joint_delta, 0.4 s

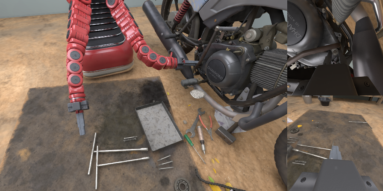R joints -54 16 30 -3 106 -4 -72, 800 -218 204, 84 -9 -53, -10 -99 0, 0. L joints -48 12 25 1 -51 -22 -1, 595 497 269, 18 98 -11, -51 0 -86, 22. Torso joints 106. Camera 1141 -83 794, -59 26 -77, 35 93 4

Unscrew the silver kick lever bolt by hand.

R503499498501500500501501 L595487450529416479757478 T501
